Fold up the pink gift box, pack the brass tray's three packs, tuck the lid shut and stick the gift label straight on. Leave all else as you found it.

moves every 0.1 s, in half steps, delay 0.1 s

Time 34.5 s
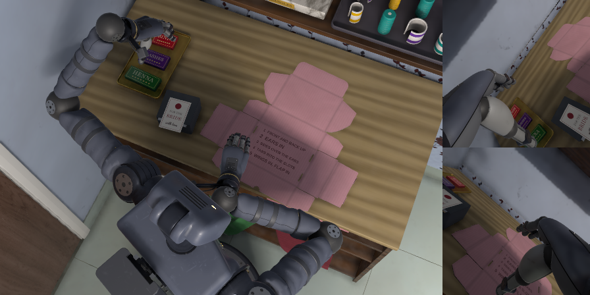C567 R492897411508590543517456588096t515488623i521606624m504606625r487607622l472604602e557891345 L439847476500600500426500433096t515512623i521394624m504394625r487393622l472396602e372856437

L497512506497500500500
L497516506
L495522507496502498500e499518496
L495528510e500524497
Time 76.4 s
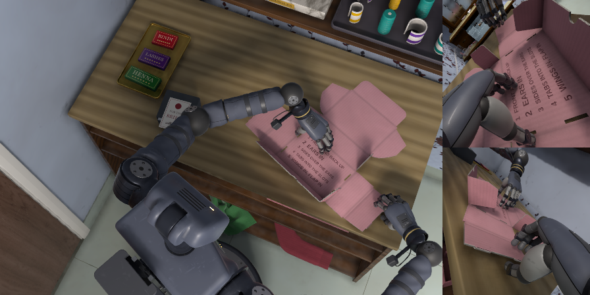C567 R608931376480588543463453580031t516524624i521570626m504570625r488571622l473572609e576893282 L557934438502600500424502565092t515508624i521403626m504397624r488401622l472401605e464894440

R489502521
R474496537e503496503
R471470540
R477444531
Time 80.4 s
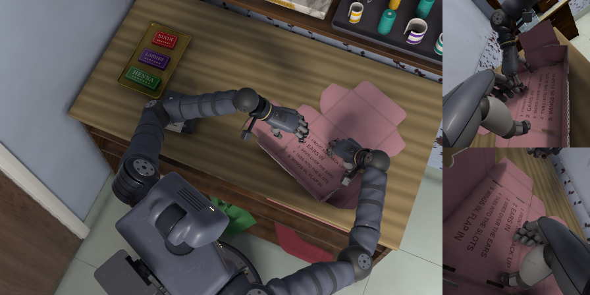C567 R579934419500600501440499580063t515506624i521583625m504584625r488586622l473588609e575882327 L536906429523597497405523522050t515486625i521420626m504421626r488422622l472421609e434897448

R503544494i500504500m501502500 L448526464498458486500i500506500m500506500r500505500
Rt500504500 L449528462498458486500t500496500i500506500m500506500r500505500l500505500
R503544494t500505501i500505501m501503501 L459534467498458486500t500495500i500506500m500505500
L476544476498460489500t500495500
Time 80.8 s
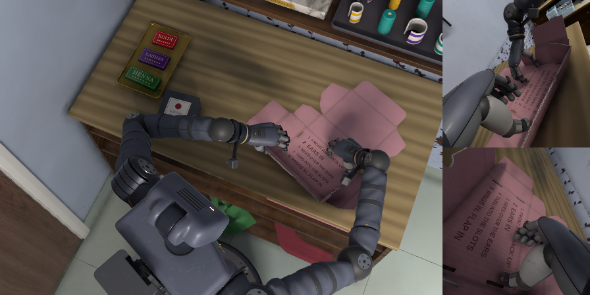C567 R579934419500600501440499580064t515506624i521583625m504585625r488586622l473588609e575882327 L525911421534594505406534491039t515482625i521427626m504428626r488428622l472426609e417905441

Rt500505501i500505500 L507558493499470496500t500497499i500503499
Rt500506501i500506500m500502501 L535566509500482500500t500491498i500506499m500502499
L533548513t500498500i500501500m500500499
Rt499506500i500506500 L518520508i500499500m500499500
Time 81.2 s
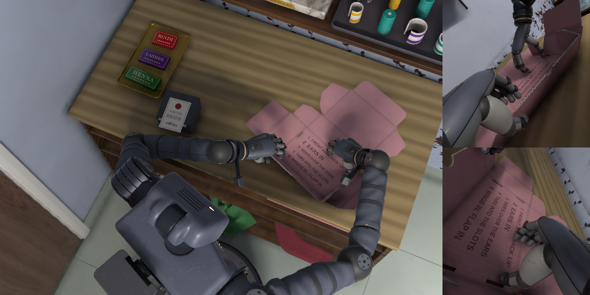C567 R579934419500600501440500580063t515506624i521584625m505586625r488586622l473588609e575882327 L526923419536593511411538473028t515475624i521433625m504431625r488429622l472427609e415916429

Rt499506500m499502501
Rt499506500i500507500 L504504504
L505504506
R500548497t499507500i500507500m499501501 L516498515
R501550499 L529490525500498500500
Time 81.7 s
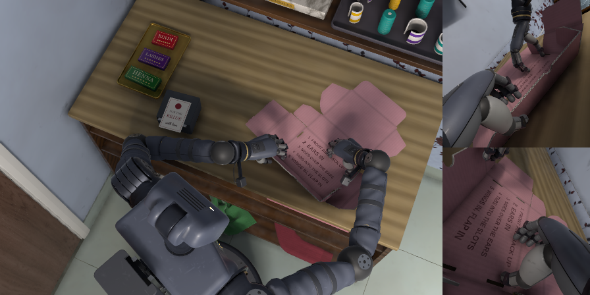C567 R579934419500600501440500580064t515507624i521584625m504586625r488586622l473588609e575882327 L527923419536593511411538474031t515476625i521430625m504430625r488429622l472427609e415917429

L533486530
L530490533
Ri500508500 L501506540
Rt499508500 L468520545
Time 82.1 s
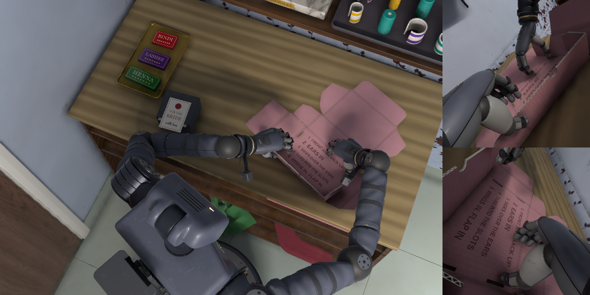C567 R579934419500600501440499580064t515507624i521584625m504586625r488586622l473588609e574882327 L532920424536593511411538473032t516478625i521430625m504430625r488429622l472427609e421916431

Rt499508501 L454528550499504501500t499498499e421460523
Ri500508500m499500502 L461528552499512501500t499498499
Rt499509501 L492524553499526501500t499499500
Ri500507500 L526514549498540504500t499500500
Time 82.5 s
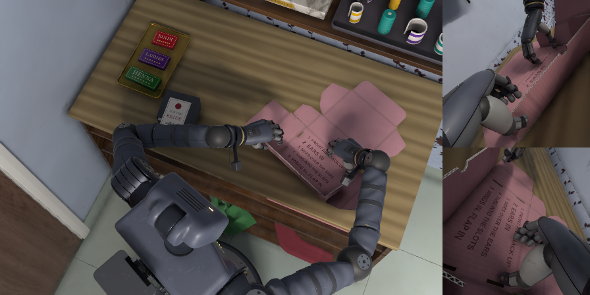C567 R579934419500600501440499580064t515506624i521586625m504586625r488586622l473588609e574882327 L523924433536593510410538477031t516476624i521430625m504430625r488429622l472427609e407908436

Rt499507500m499501501 L552502536498548504500
Rt500511500i500494500m500499500 L566496519499550501500
Rt501520499i500487500m500497500 L569496499499546501500
Rt501531497i500481500m500494500 L567496482500542503500t499498500
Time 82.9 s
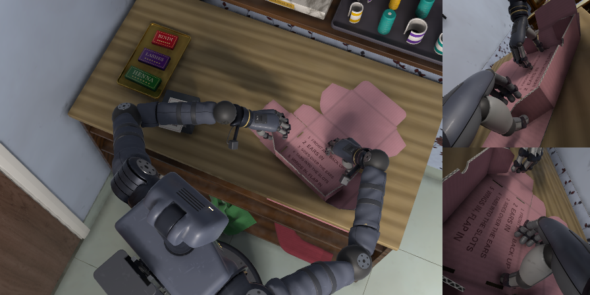C567 R579934419501600501440500580069t515505624i521592625m504584625r488586622l473588609e574882327 L531925440536593498407536507032t515477624i521430625m504430625r488429622l472427609e413895447

Rt501531497 L558498463501540504500
Rt501529497i499484500m500496500 L548500451501538504500
Rt501520498m500501500 L534504445500538503500t500497499
Rt501509499i499490499m500503500 L521506440500536503500
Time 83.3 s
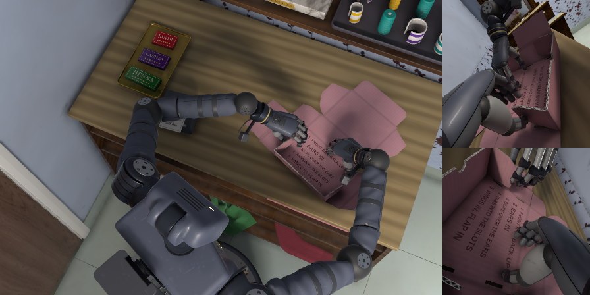C567 R579934419501600501440500580054t515514624i521588625m504578625r488586622l473588609e574882327 L542923432531594488413534535032t514478625i521430625m504430625r488429622l472427609e429895449

Rt500502500i500493500m500504500 L510508440501534504500
Rt500498501i500495500 L499512442501534504500
Rt500496501i500497500m500503500 L497510464500522503500
Rt500494502m500503501 L502506490t501499500
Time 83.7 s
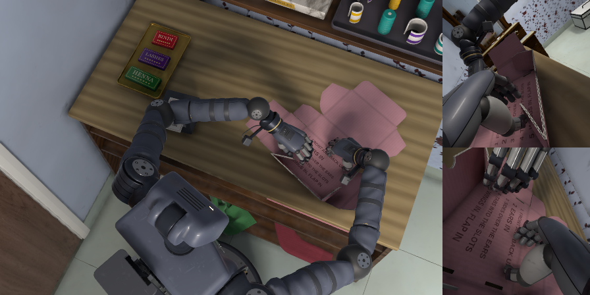C567 R579934420500600501440499580050t515519623i521585625m504582624r488586622l473588609e574882327 L543924418525595482425531558031t514476624i521430625m504430625r488429622l472427609e437897448

Ri500498501
Rt500493502i500499501 L505502509t502499501
Rt500492501 L514482533
L520458558499498499500
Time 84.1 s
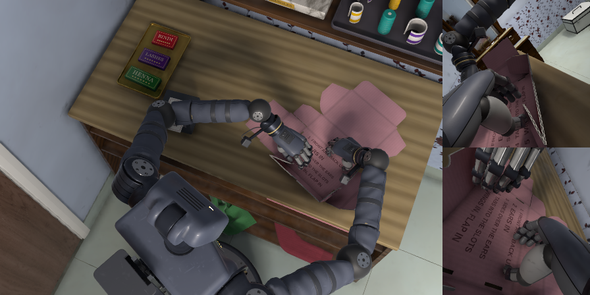C567 R579934420501600501440500580051t515518624i521585625m504583625r488586622l473588609e574882328 L542924416525595481426531560030t514475624i521430625m504430625r488429622l472427609e438897447

Rm500502500 L507442540496486487500t501500500
L486440499494474476500t500501500
Rt499492501 L462462467491474473500
L446488452494478476500
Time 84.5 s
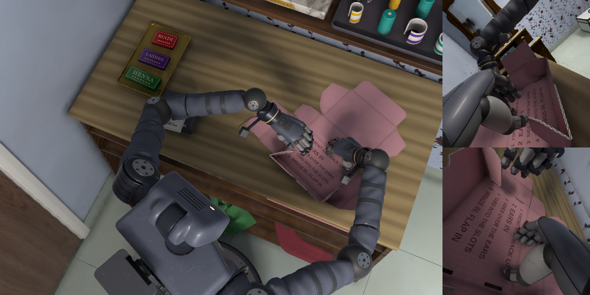C567 R579934420500600501440499580052t516517623i521584625m504584625r488586622l473588609e574882327 L543912422536592482424540552030t515475625i521430625m504430625r488429622l472427609e432894449

R506550489i500501500 L439508448495482483500
L440522449496488487500
Rt500492501 L465540470498494491500
L496554498497498497500
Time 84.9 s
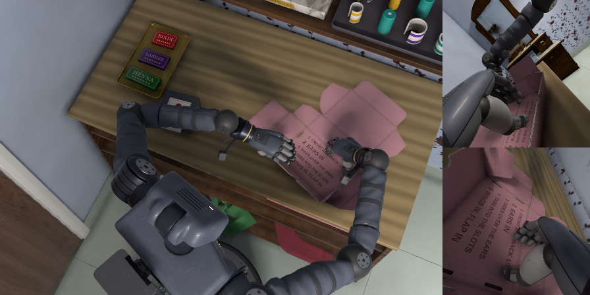C567 R579934420500600501440499580052t515517623i521584625m504585625r488586622l473588609e574882327 L529911411551584485425553540031t515476625i521430625m504430625r488429622l472427609e412896446

L524544521497498500500
L540520532
L544500536
L538490539
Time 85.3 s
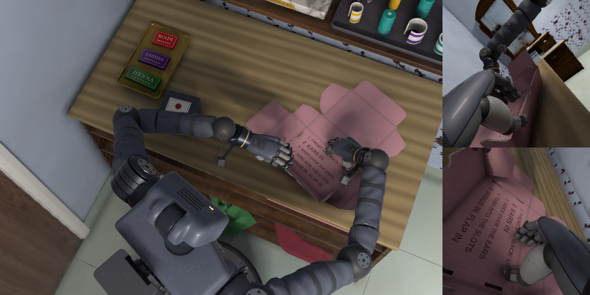C567 R579934420500600501440499580052t515517623i521584625m504585625r488586622l473588609e574882327 L531919413554583485426555538031t516476625i521430625m504430625r488429622l472427609e411899444

L502488544500500503500
L465490551498502507500t498500499
L457486566497502511500
L472484579495502515500
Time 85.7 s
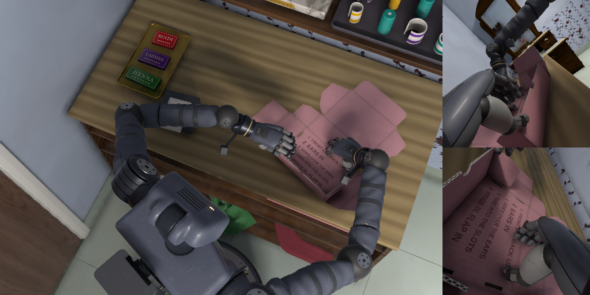C567 R579934420500600501440499580052t515518623i521585625m504585625r488586622l473588609e574882327 L531916421552584484425553538031t516476625i521430625m504430625r488429622l472427609e411895446

L499488585494502514500
L520498584495502510500
L539510581498502507500e550502511
L550518576t500500501
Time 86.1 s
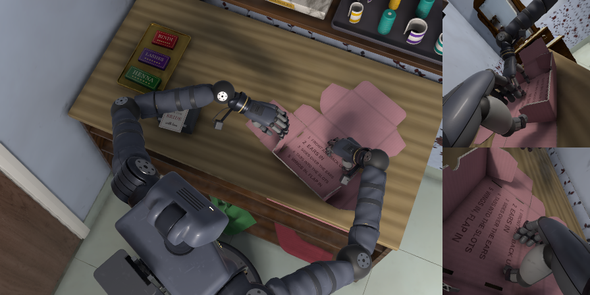C567 R579934420500600501440499580052t515517623i521584625m504585625r488586622l473588609e574882327 L527913438544588480421548538031t515476624i521430625m504430625r488429622l472427609e412892449

L557522572
L559524574
L557524575
L555528572
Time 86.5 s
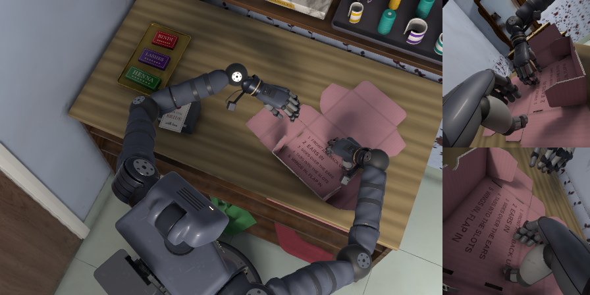C567 R579934420500600501440499580052t515517623i521585625m504585625r488586622l473588609e574882327 L538916454543588480421547538031t514476625i521430625m504430625r488429622l472427609e427894450

L549544569
L541560563
L528566542
L517562519
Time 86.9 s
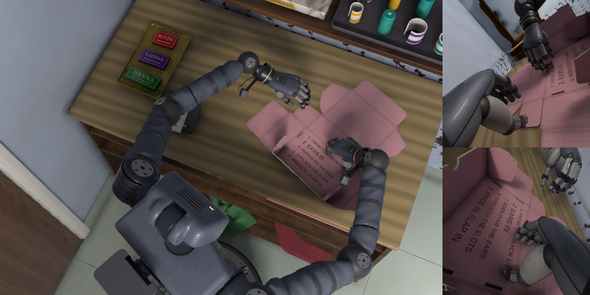C567 R579934420500600501440499580052t515517623i521585625m504585625r488586622l473588609e574882327 L547924468543588479421548538031t514476625i521430625m504430625r488429622l472427609e444894448

L515542502
L519520491
L522508485e500500500
L524506481
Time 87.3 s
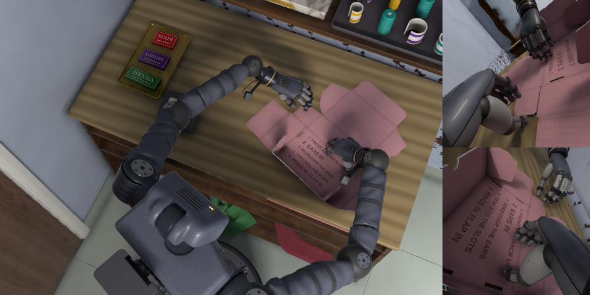C567 R579934420500600501440499580052t515517623i521585625m504585625r488586622l473588609e574882327 L550932469543588480421547538031t514476625i521430625m504430625r488429622l472427609e449896446

L522506485
L522508485t502497499
L517502490
L513496494497500500500t505491499
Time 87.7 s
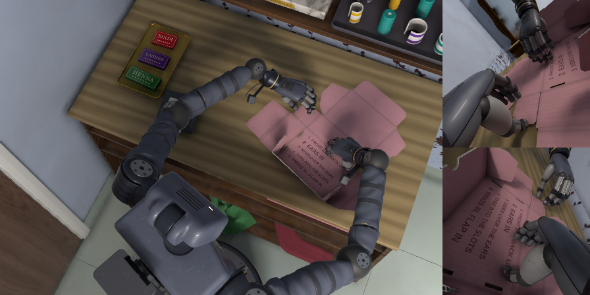C567 R579934420500600501440499580052t515517623i521584625m504584625r488586622l473588609e574883327 L553931466543588481420547538038t512483625i521430625m504430625r488429622l472427609e449896446

L513484496t506488499
L512474495t507485498
L515468492t507483498
L517468490t508482497
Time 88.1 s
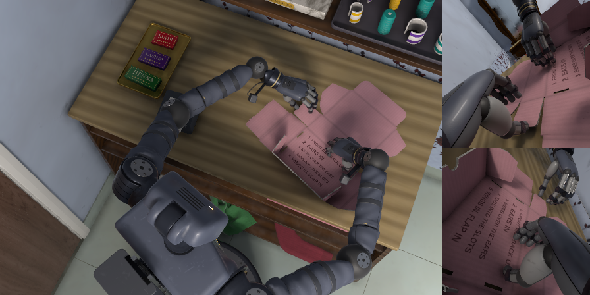C567 R579934420500600501440499580052t515517623i521584625m504584625r488586622l473588609e574883327 L553927466543588481420547538040t511485625i521430625m504430625r488429622l472427609e448895447

L524468481t508482497
L524474481t507483497
L500490508t506486498
L470510544
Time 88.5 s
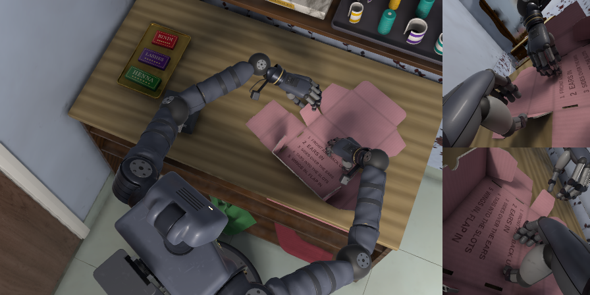C567 R579934420500600501440499580052t515517623i521584625m504584625r488586622l473588609e574883327 L555918463543588481420547538026t516471623i521430625m504430625r488429622l472427609e449892448

L468550548t498505502e486506499
L485588525t496510502
L503572506t496510502
L507530502t497506501
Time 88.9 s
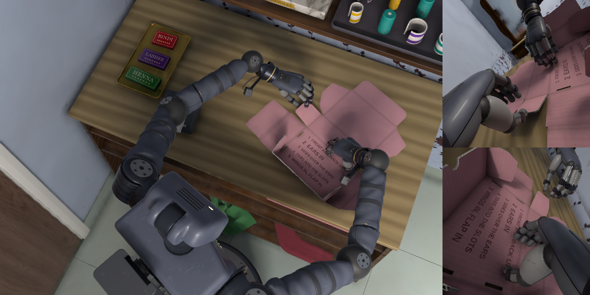C567 R579934420500600501440499580052t515517623i521585625m504585625r488586622l473588609e574883327 L549927469543588480420547538025t518470623i521430625m504430625r488429622l472427609e447894448

hold
Lt499502500
Lt500501500
hold
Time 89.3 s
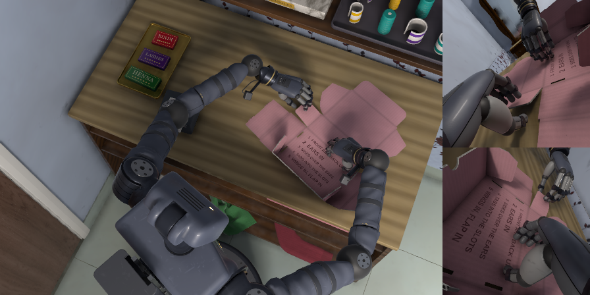C567 R579934420500600501440499580052t515518623i521585625m504585625r488586622l473588609e574883327 L549930469543588480420547538031t515476624i521430625m504430625r488429622l472427609e448895447

L507506505
L510508508
L511510506
hold
hold
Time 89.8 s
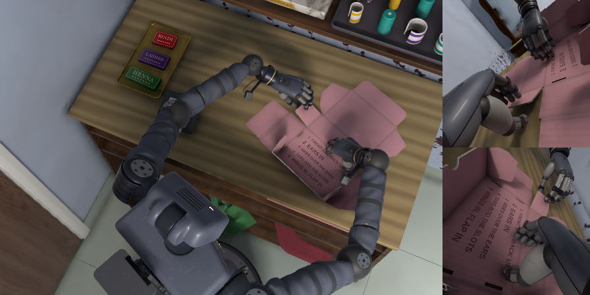C567 R579934420500600501440499580052t515517623i521585625m504585625r488586622l473588609e574883327 L550931470543588480420547538031t515476624i521430625m504430625r488429622l472427609e449895447

L525502486
L543494467
L550472463
L548456470
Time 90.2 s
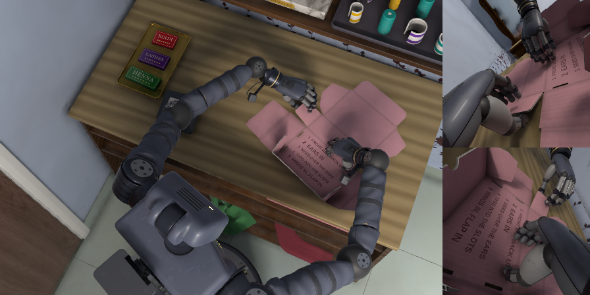C567 R579934420500600501440499580052t515517623i521584625m504585625r488586622l473588609e574883327 L554930466543588480420547538031t515476624i521430625m504430625r488429622l472427609e451895446

L553458466
L559474457
L562498452500500503500t500498500e536490489
L562520452501500504500
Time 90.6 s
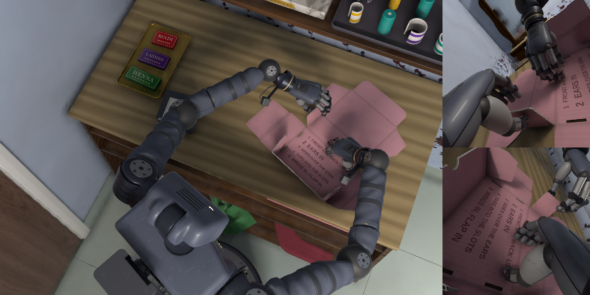C567 R579934420500600501440499580052t515517623i521584625m504585625r488586622l473588609e574883327 L564921457543588480420547538033t515478625i521430625m504430625r488429622l472427609e456893445

L554542459504500507500t500497500
L545556467505500512500
L528542483
L513518496
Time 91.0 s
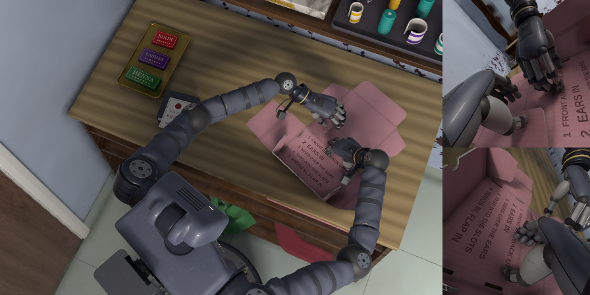C567 R579934420500600501440499580052t515517623i521585625m504585625r488586622l473588609e574882327 L575927448538591482418542539031t515476625i521430625m504430625r488429622l472427609e466892441

hold
L503500506
L494472511t500500499
L483440520497500497500
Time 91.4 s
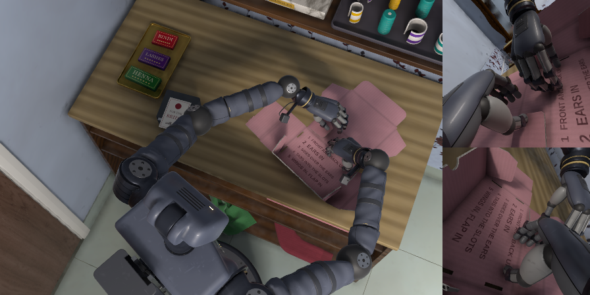C567 R579934420500600501440499580052t515517623i521585625m504585625r488586622l473588609e574882327 L576928447537591483418541539030t515475625i521430625m504430625r488429622l472427609e466892440

L476422524496500493500
L475426523493496493500t500503500i500498500m500499500r500499500l500499500e457482531
L481456515491482505500
R506546489 L488490508492466521500t500504501i500497500m500497500r500497500l500497500
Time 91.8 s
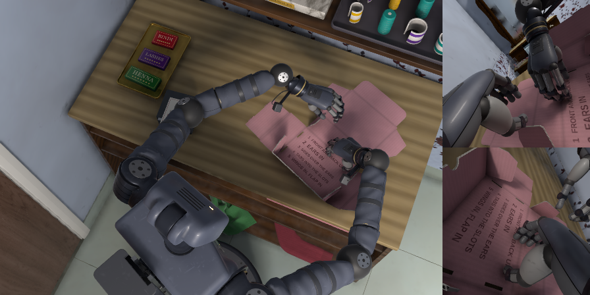C567 R579934420500600501440499580052t515517623i521585625m504585625r488586622l473588609e574882327 L570912451542589481419546537031t515476624i521430625m504430625r488429622l472427609e459889446

R503524489t500491501i500501500m500501500r500501500l500501500 L491506505492456527500m500498500
R502500487t500490501 L491504505492454527500t500503500i500497500m500497500r500497500l500497500
R489488485t500485501i500506500m500506500r500506500l500505499 L489504502490456528500i500498500
R477480486t500494501i500501501m500501501r500501500l500501500 L486498499490456528500t500503500i500497500m500497500r500497500l500497500
